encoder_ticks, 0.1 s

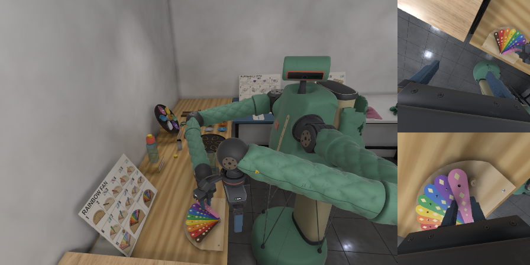R joints 82 4 -93 98 -99 87 -31, 617 261 54, 0 0 -100, -82 -58 0, 30. L joints 9 100 9 112 106 -103 24, 556 616 382, 0 0 -100, 0 -100 0, 110. Torso joints 602. Base. Camera 668 1115 934, -5 -88 -47, -99 9 -7
2985,2095,987,3160,927,3041,1693,30,2153,3181,2156,3327,3252,874,2324,110,602,0,0,2048

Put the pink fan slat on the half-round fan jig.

2983,2095,986,3159,925,3039,1693,27,2153,3181,2156,3327,3252,874,2324,110,602,0,0,2048
